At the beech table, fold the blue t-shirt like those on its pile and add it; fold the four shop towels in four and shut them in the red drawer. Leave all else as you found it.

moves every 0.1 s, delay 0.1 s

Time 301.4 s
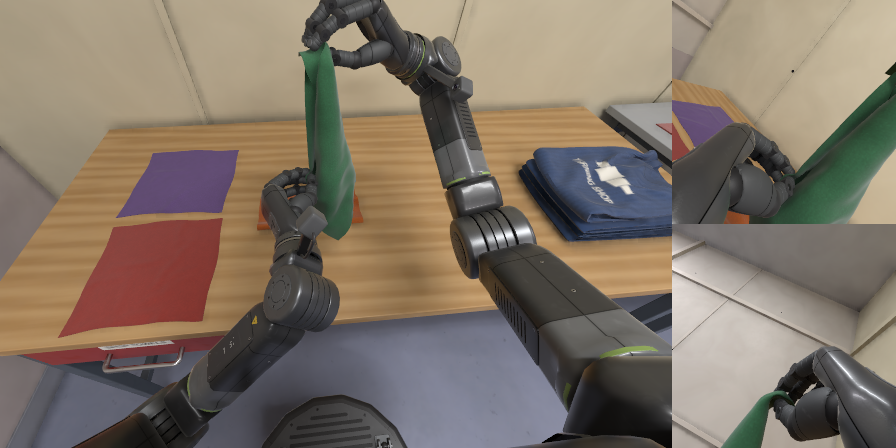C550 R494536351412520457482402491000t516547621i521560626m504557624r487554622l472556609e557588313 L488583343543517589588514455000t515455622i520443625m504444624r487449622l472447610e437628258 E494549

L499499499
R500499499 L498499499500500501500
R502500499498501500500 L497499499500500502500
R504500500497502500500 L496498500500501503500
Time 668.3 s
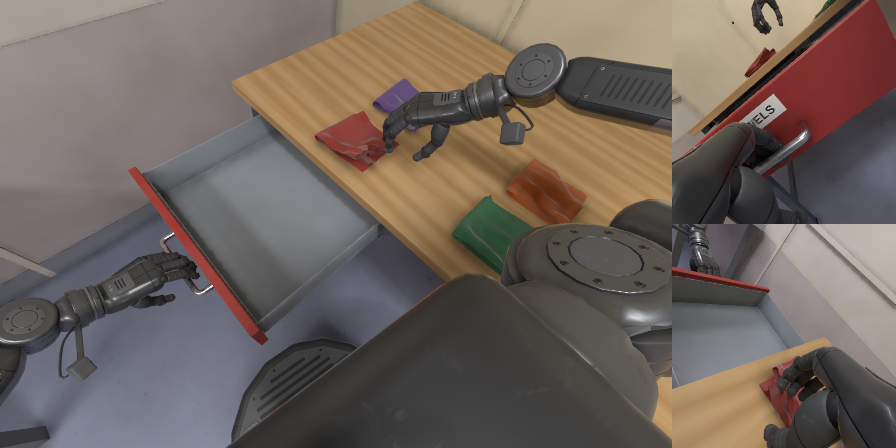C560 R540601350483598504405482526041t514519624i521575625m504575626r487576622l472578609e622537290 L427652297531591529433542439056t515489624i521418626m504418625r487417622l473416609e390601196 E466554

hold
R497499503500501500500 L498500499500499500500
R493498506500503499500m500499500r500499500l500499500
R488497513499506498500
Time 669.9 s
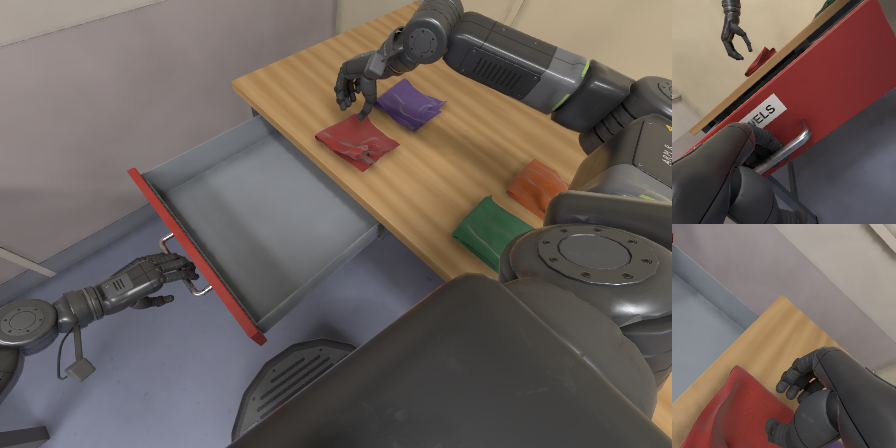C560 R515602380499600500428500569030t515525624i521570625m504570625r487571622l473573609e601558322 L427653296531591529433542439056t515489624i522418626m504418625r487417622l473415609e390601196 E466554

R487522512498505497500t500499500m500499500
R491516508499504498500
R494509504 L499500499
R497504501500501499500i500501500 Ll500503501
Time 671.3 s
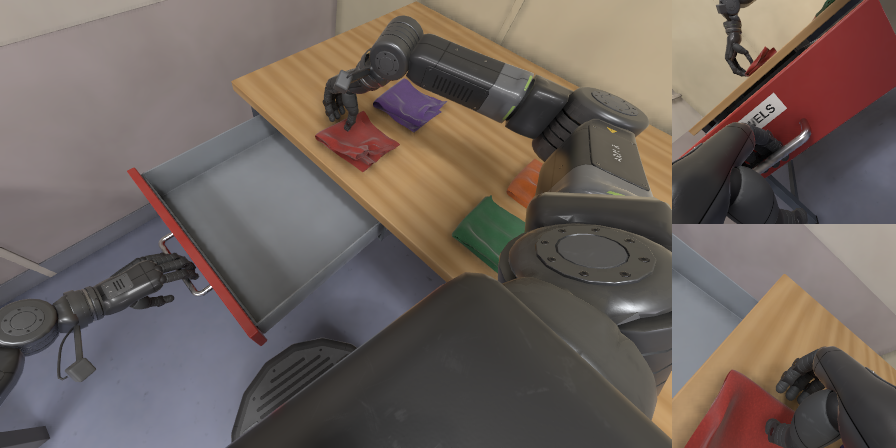C560 R510615385504600496433505574030t515525624i521570625m504569625r487570622l473572609e592566328 L427653296531591529433542439056t515489624i521417626m504418625r487417622l473415609e390601196 E466554

hold
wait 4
R500500498
R500501498
R500502499
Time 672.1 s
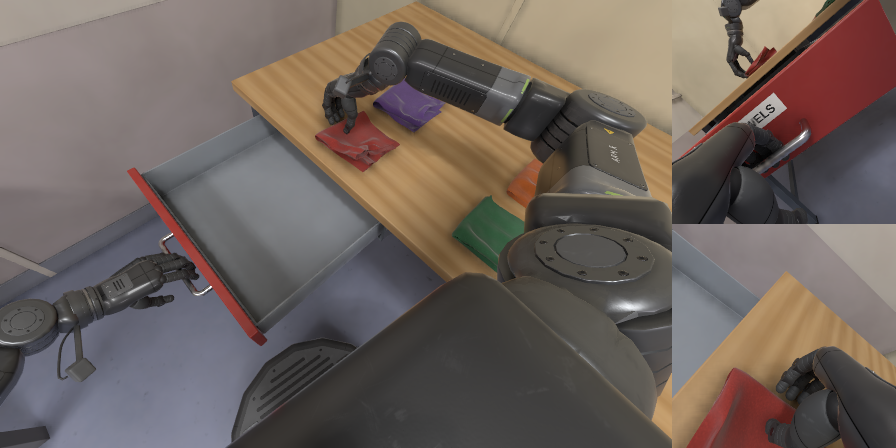C560 R510617385503600496433505574030t515525624i521570625m504569625r487570622l473572609e592567328 L427653296531591529433542439056t515489624i522417626m504418625r487417622l473415609e390601196 E466554

R500502499
R500503499
Rt500499500
Li499500500
Rt500501500i500499500m500498500r500498500l500498500
R500503499t500503500m500499500r500494500l500495500 Li499501500l500503501
R499503500t501509498i500497499m500498499l500495500 Li500501500
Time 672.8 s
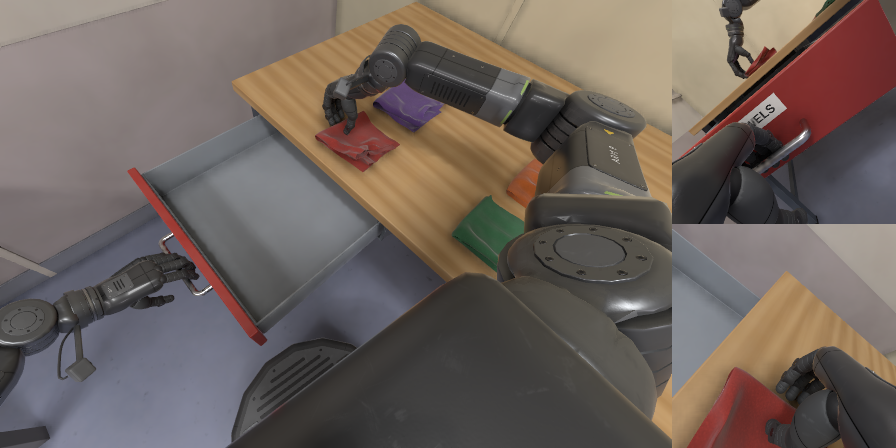C560 R510617385503600497433505574030t515524624i521569625m504569625r487570622l473572609e592567329 L427653296531591529433542439056t515489624i521417626m504418625r487417622l473415609e390601196 E466554

R498503500t501516497i500493499m500496499l500496500
R498503501t501516496i500492499
R498502501t501516495i500491498m500495499r500499500l500498500
R499502501t501513496i500491498m500495499r500497500l500497500
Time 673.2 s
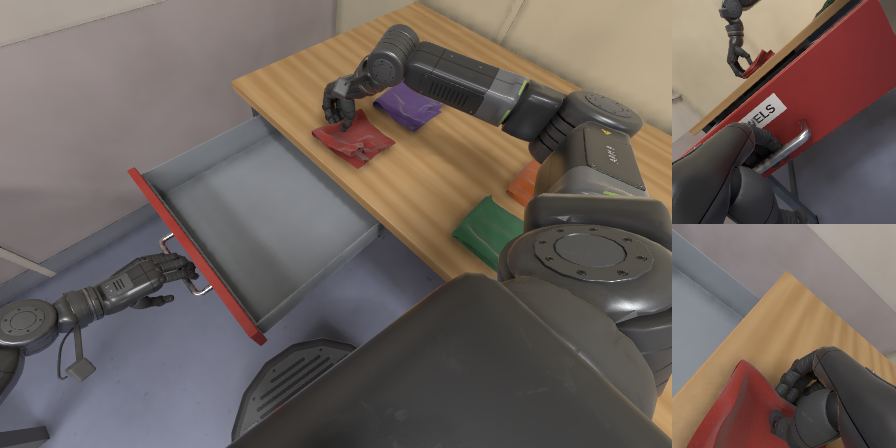C560 R509617386503600497433505574017t516534622i521565624m504566624r487565622l472567609e591567329 L427653296531591529433542439056t515489624i521417626m504418625r487417622l473415609e390601196 E466554

R499502500m500495499r500496500l500497500
R499502500i499494499m500496500r500496500l500497500
R498502500t501507498i499494499m500496500r500497500l500497500
R498503501i499493498m501496499r500497500l500497500
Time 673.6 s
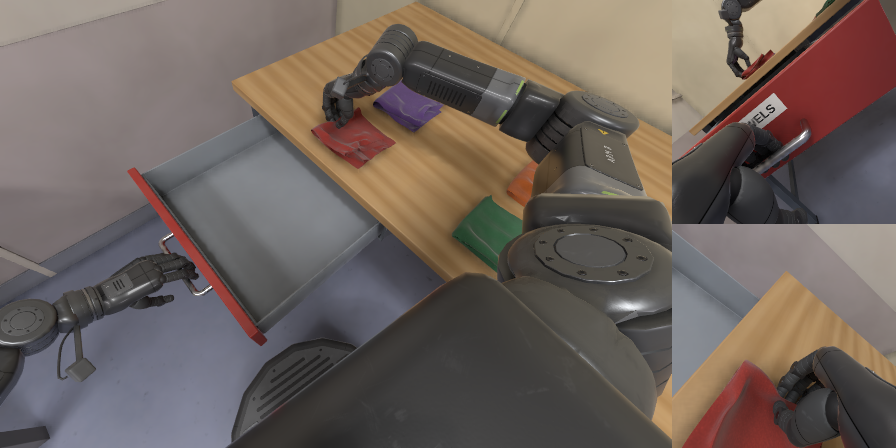C560 R509618386503600497433505574001t516544620i521559623m504561624r487561622l472563609e590568329 L427653296531591529433542439056t515489624i521418626m504418625r487417622l473415609e390601196 E466554

Rt501509497i500493498m501496499r500497500l500497500 Li500501499l499504500
R498503501i500493498m500496499
R498503501t501510496m500496499l500498500
R498503502t501511496i500492498m500496499r500498500
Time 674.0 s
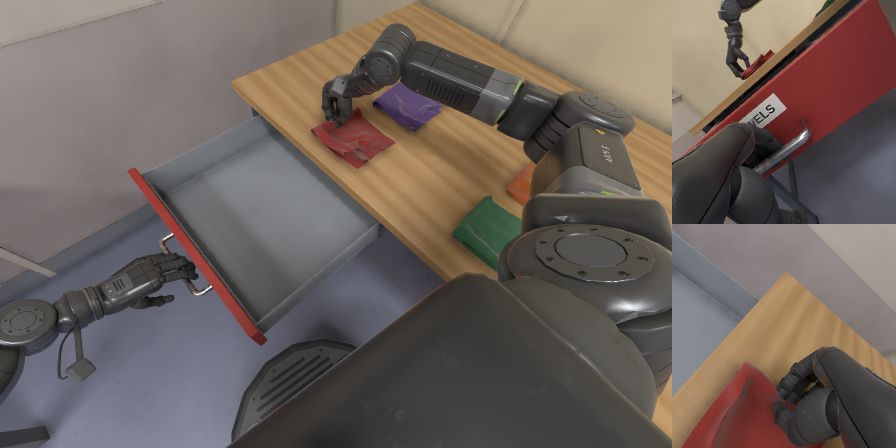C560 R508618387503600497433504574000t517543620i521558624m504559624r487558622l472559609e589568330 L427653297531591529433542439056t515489624i521418625m504418625r487417622l473415609e390601196 E466554

R498503502m500496499 Li500499501
Rm500495498l500499500
R498504500t501512495i499491497r500498500l500498500
hold
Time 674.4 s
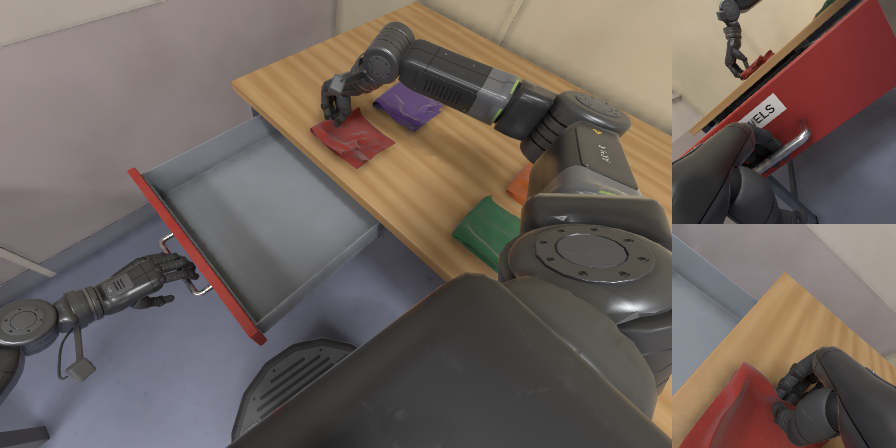C560 R508617388503600497433504574000t517543621i521558624m504558625r487556622l472558609e589568330 L427653296531591529433542439056t515489624i521417625m504418625r487417622l472415609e390601196 E466554

R499503499
Rt501513495
hold
Rm500495498
Ll500503501
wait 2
R499499500
R500495500
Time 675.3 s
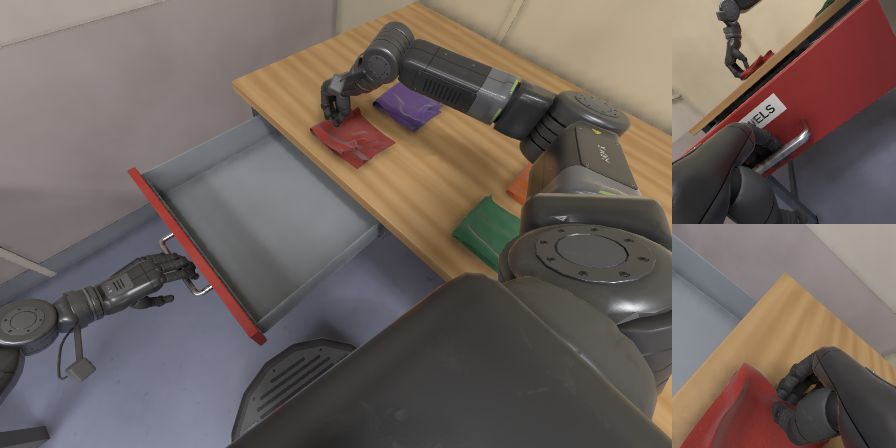C560 R507617388503600497433504574000t516543621i521558625m503558625r487555622l472556609e589568330 L427653297531591529433542439056t515489624i521417626m504418625r487417622l473415609e390601196 E466554

R500489499t501513495i500490496m501494498
R500484498r500499500l500499500
R500479497t501513495
R501475497i499489496
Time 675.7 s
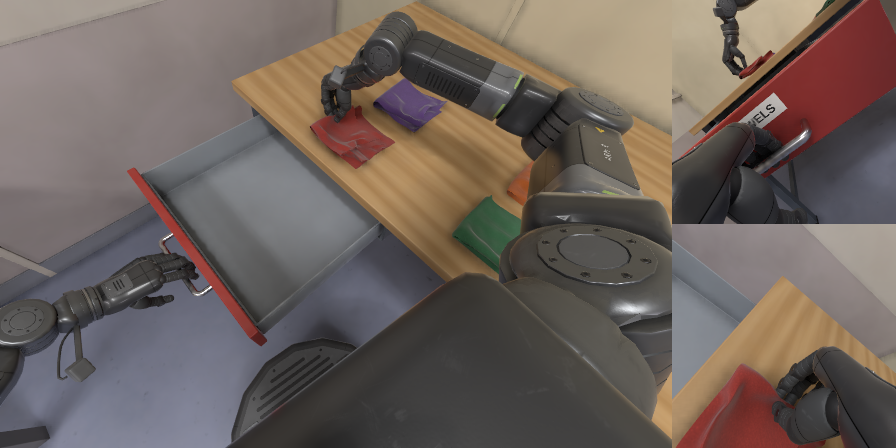C560 R508613387503600496433505574000t517544621i521559625m504558625r487554622l472556609e589567330 L427653296531591529433542439056t515489624i521417626m504418625r487417622l473415609e390601195 E466554

R503473496
R505474494499500500500t501513494r500499500
R507474492
R507474490i500488496
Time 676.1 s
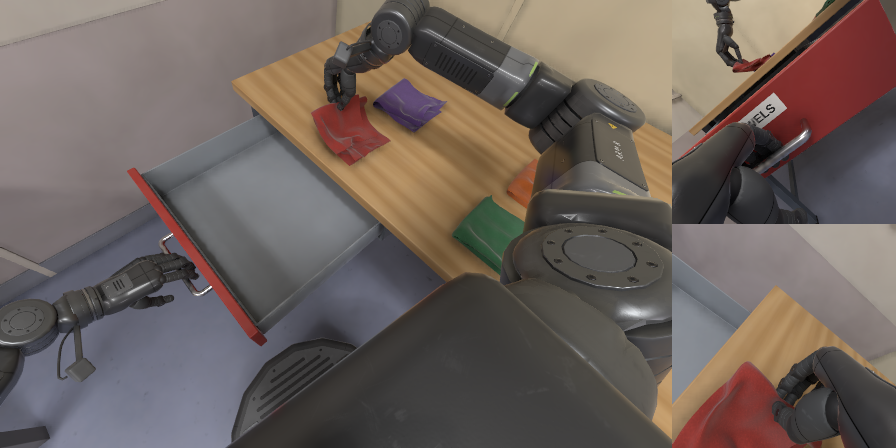C560 R509603386503600496433505574000t517544621i521559625m504558625r487553622l472555609e590564330 L427653296531591529433542439056t515489624i521417626m504418625r487417622l473415609e390601195 E466554

R508474489
R509475488
R509475489t501514494m500494497l501499500
R508475489
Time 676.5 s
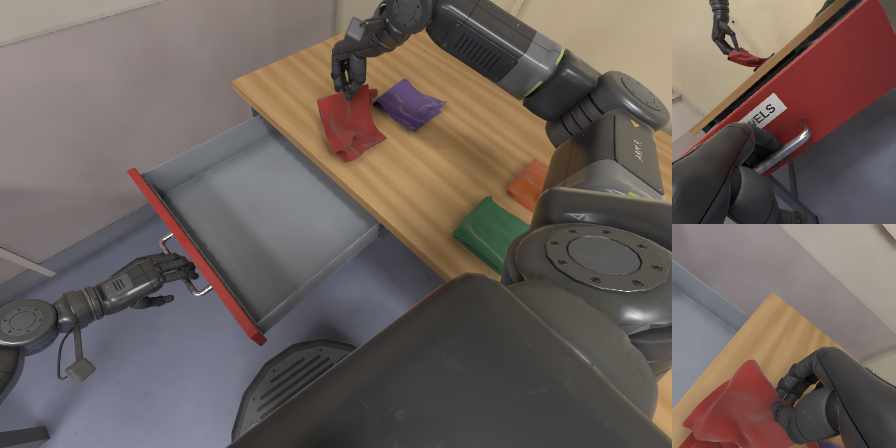C560 R513593382503600496433505574000t517544621i521559625m504558625r487553622l472555609e593561328 L427653296531591529433542439056t515489624i521417626m504418625r487417622l473415609e390601196 E466554

R507476489500500499500
R507477489
R506479491
R504484492
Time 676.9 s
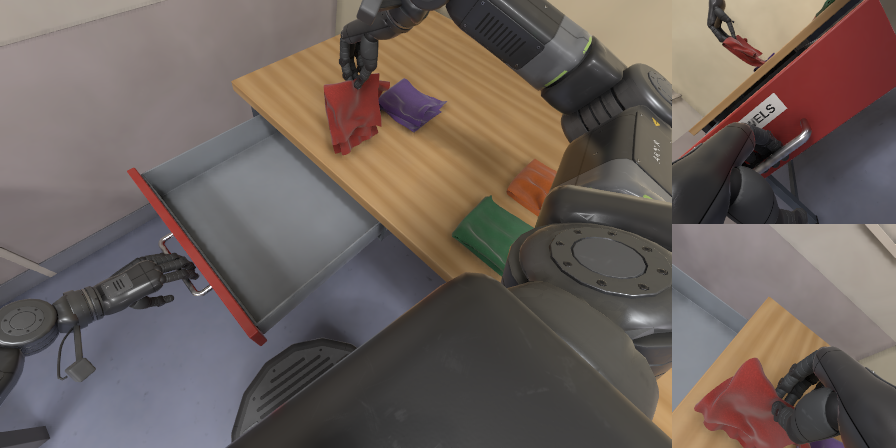C560 R516584378504600496433506574000t517544621i521559625m504557625r487553622l473554609e596557327 L427653296531591529433542439056t515489624i521417626m504418625r487417622l473415609e390601196 E466554

R503488494
R502492496
hold
R499498498
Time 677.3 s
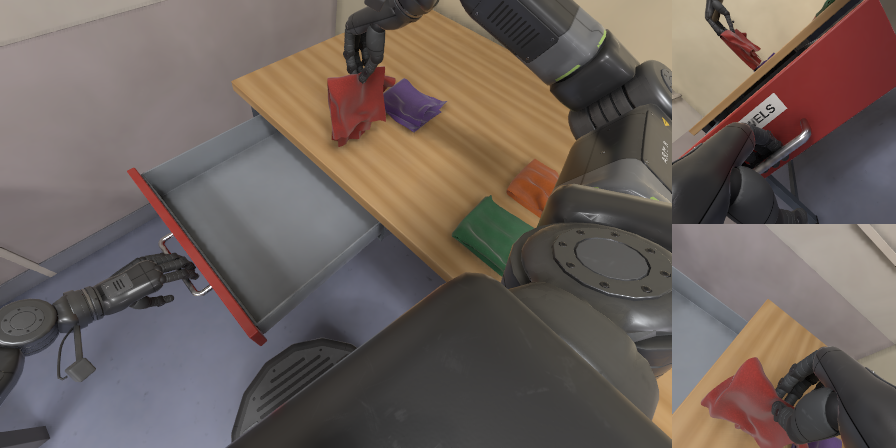C560 R517580376504600496433506574000t517544621i521559625m504557625r487553622l473554609e597556326 L427653296531591529433542439056t515489624i521417626m504418625r487417622l473415609e390601196 E466554

hold
hold
hold
hold
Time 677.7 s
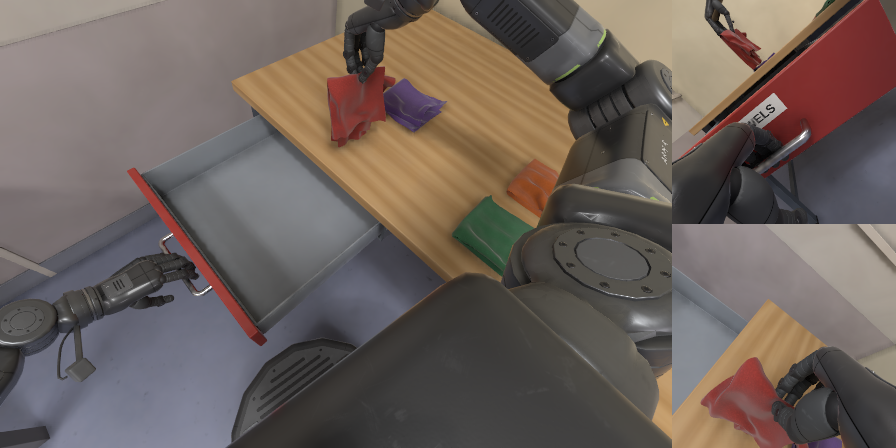C560 R517580376504600496433506574000t517544621i521559625m504557625r487553622l473554609e597556326 L427653296531591529433542439056t515489624i521417626m504418625r487417622l473415609e390601196 E466554

hold
hold
hold
hold
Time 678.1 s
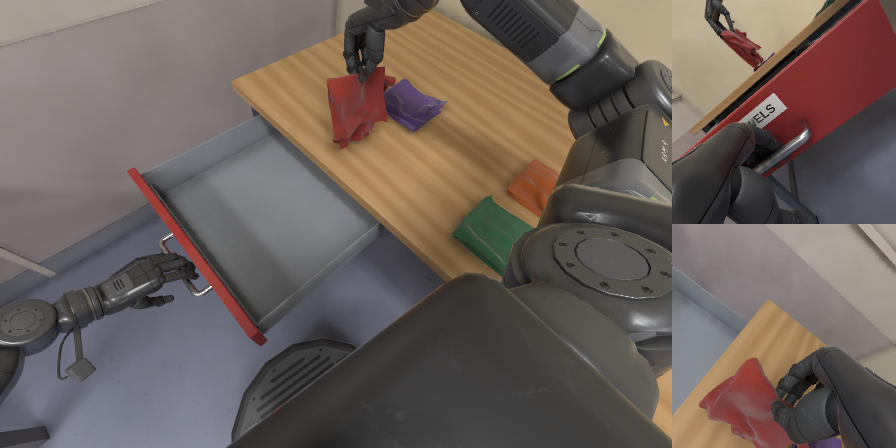C560 R517580376504600496433506574000t517544621i521559625m504557625r487553622l473554609e597556326 L427653296531591529433542439056t515489624i521417626m504418625r487417622l473415609e390601196 E466554

hold
hold
hold
hold
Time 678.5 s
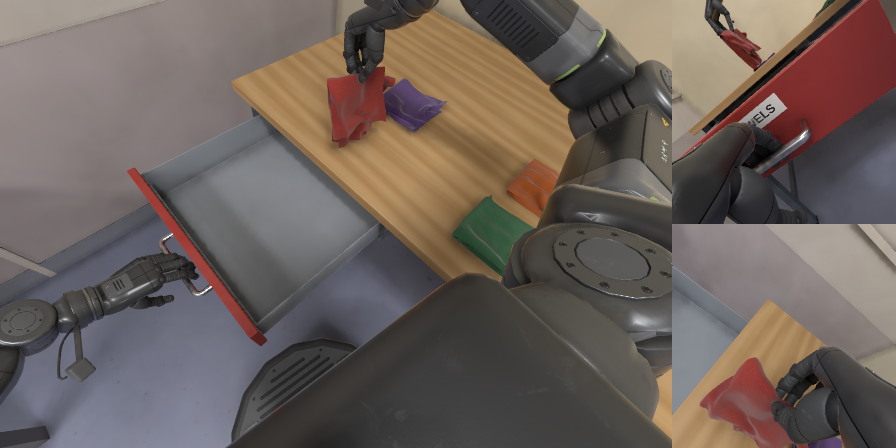C560 R517580376504600496433506574000t517544621i521559625m504557625r487553622l473554609e597556326 L427653296531591529433542439056t515489624i521417626m504418625r487417622l473415609e390601196 E466554

hold
hold
hold
hold
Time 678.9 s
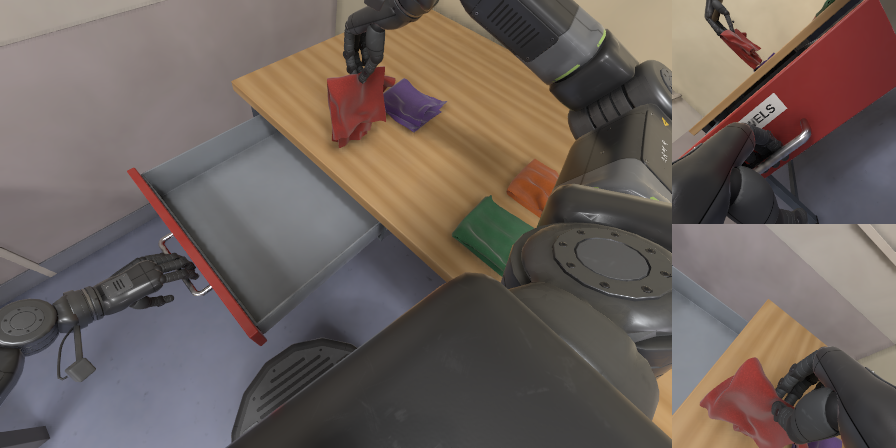C560 R517580376504600496433506574000t517544621i521559625m504557625r487553622l473554609e597556326 L427653296531591529433542439056t515489624i521417626m504418625r487417622l473415609e390601196 E466554

hold
R498499499
R497499499
R495499498
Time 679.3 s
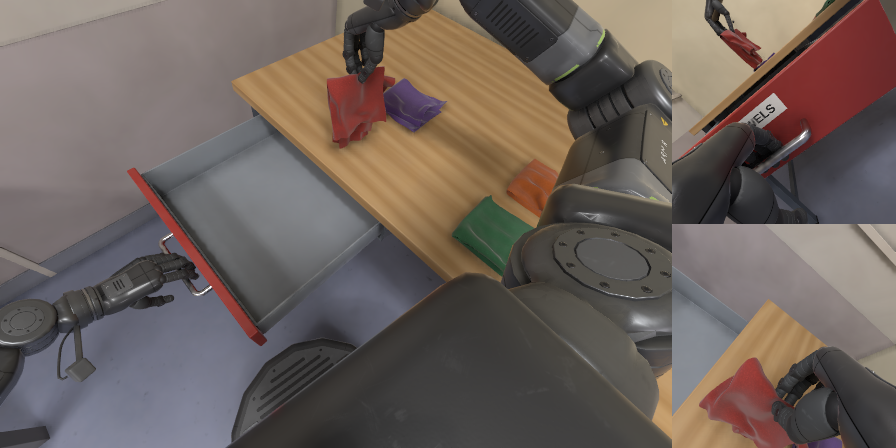C560 R517581376504600496433506574000t517544621i521559625m504557625r487553622l473554609e597556326 L427653296531591529433542439056t515489624i521417626m504418625r487417622l473415609e390601196 E466554

R493499497
R490499496500499500500
R487498495
R484498494500499500500
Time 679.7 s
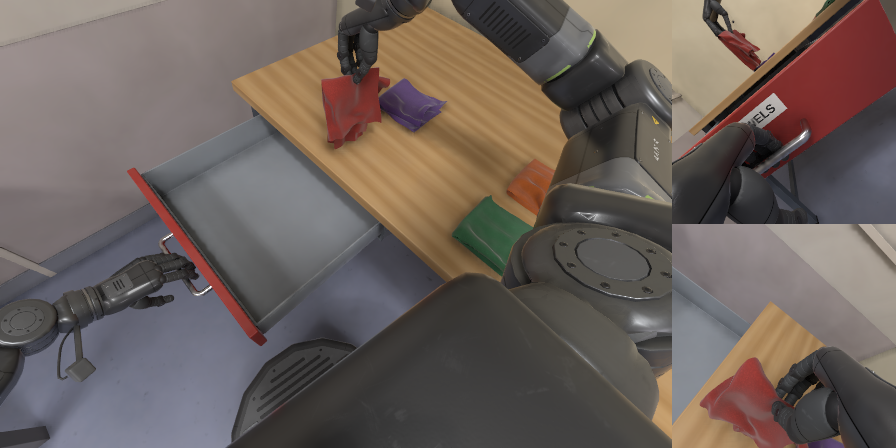C560 R514581375504600495433506574000t517544621i521559625m504557625r487553622l473554609e595557328 L427653296531591529433542439056t515489624i521417626m504418625r487417622l473415609e390601196 E466554

R482499494500499500500
R480500493500498500500
R478500492500498500500e486501509
R475500491500498500500
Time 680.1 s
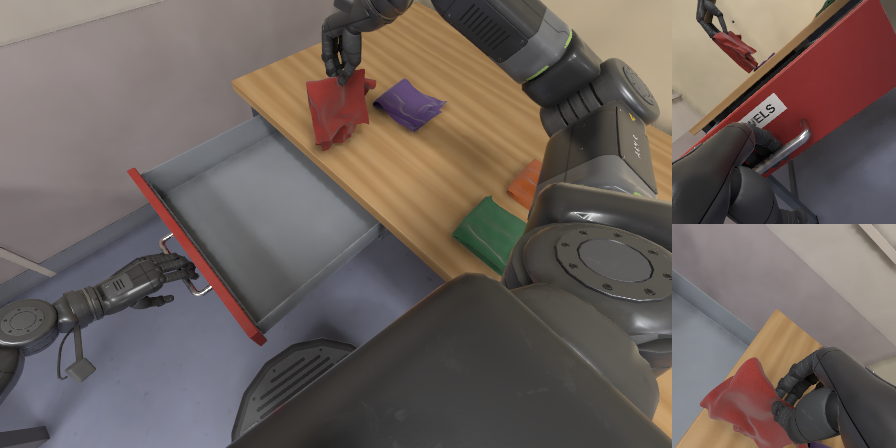C560 R506581373504600495431506572000t517544621i521559625m504557625r487553622l473554609e590559331 L427653296531591529433542439056t515489624i521417626m504418625r487417622l473415609e390601196 E466554

R473500491501498500500
R471501490501497500500
R469501490500497500500
R466501490500497500500
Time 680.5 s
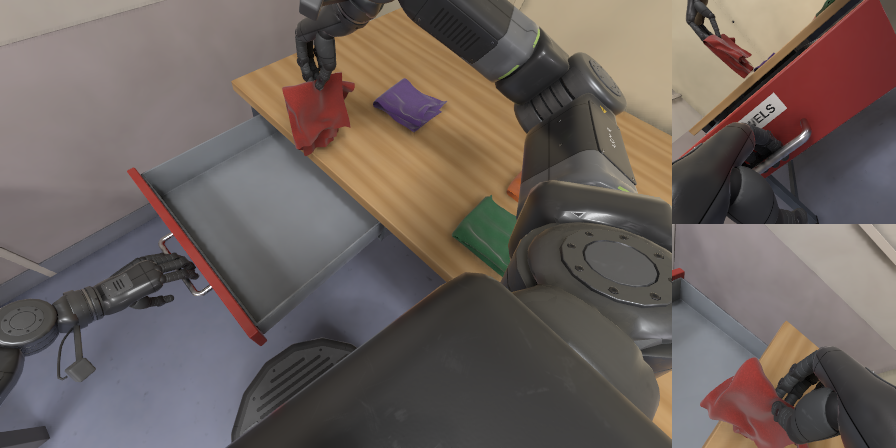C560 R495582370504600496429506570000t517544621i521559625m504557625r487553622l473554609e583560335 L427653296531591529433542439056t515489624i521417626m504418625r487417622l473415609e390601195 E466554

R466502490500497500500
R466502490
R466502490501498501500
R464503490501498501500
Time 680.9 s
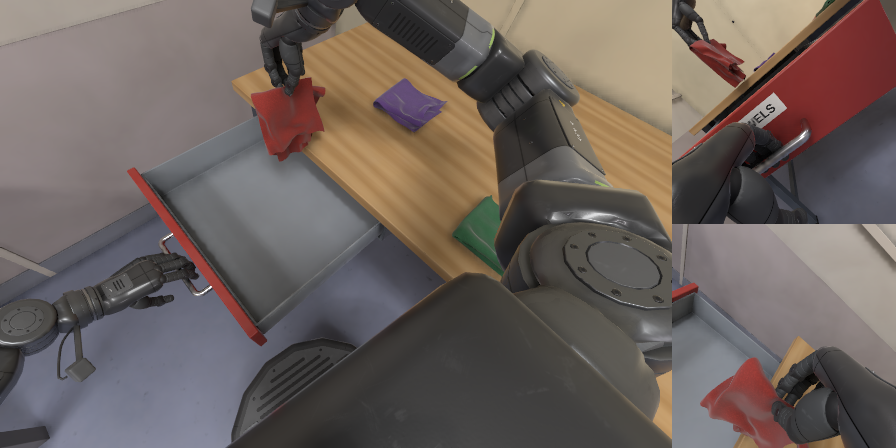C560 R482583366505600496427506568000t517544621i521559625m504557625r487553622l473554609e571562340 L427653296531591529433542439056t515489624i521417626m504418625r487417622l473415609e391601195 E466554

R464505489501498501500
R463506489
R463507489501499501500
R462509490501498501500e469503503
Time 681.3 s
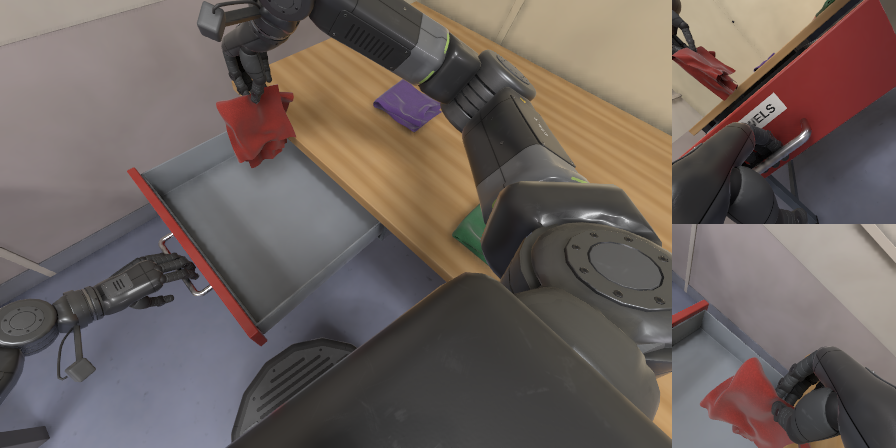C560 R467585363504600497425505566000t517544621i521559625m504557625r487553622l473554609e558564342 L427653296531591529433542439056t515489624i521417626m504418625r487417622l473415609e391601195 E466554

R463510490501498502500
R463511490
R464513491501499501500
R466514492501498501500 Ll500503500
